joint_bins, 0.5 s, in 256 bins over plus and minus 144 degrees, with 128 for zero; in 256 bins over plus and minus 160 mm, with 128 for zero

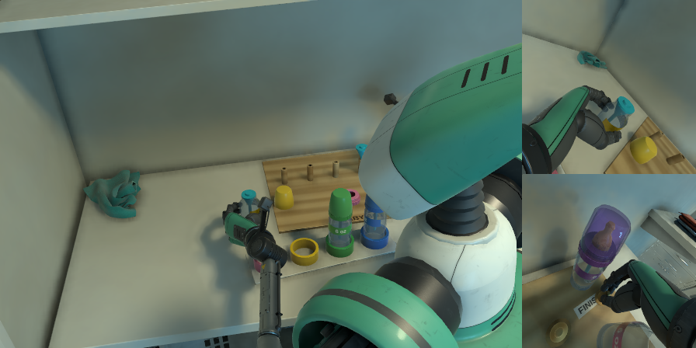R joints 114 92 -127 86 50 -71 112, 388 -687 45, 15 -4 -99, -20 -98 1, 5, tips 15 35 125, 24 53 126, 6 57 126, -10 40 66, -22 39 60. L joints 35 3 -52 81 -23 -33 127, 589 -162 70, 40 -86 -33, -91 -42 0, 45, tips 16 -15 124, 24 -74 125, 7 -76 125, -10 -43 56, -22 -42 51. Torso joints 256. Base. Camera -126 545 883, 56 -60 -57, -76 -65 -6

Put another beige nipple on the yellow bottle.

129 130 131 130 127 124 125 0 128 133 126 127 129 127 128 124 127 128 128 124 129 128 125 128 128 128 128 128 128 128 80 128 128 128 128 128 128 128 128 128 128 128 128 128 128 128 128 128 128 128
